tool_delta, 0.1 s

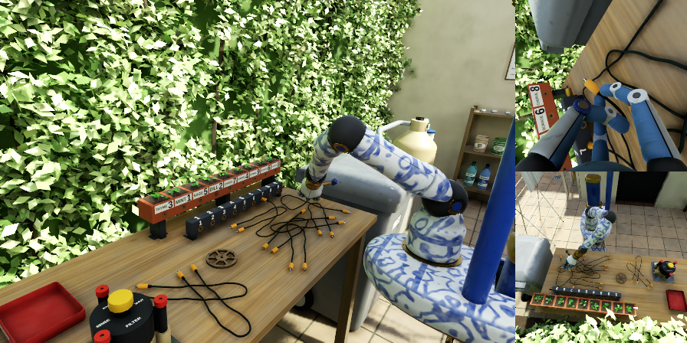R 244 529 1270, 8 65 76, -30 74 -60, 15, tips 0 29 102, 10 1 144, -8 2 143. Base. Camera 602, 1 32 95, 100 -4 0

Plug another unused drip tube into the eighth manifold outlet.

R475505505492470472485t500500500i487499494m514498493 B500500500
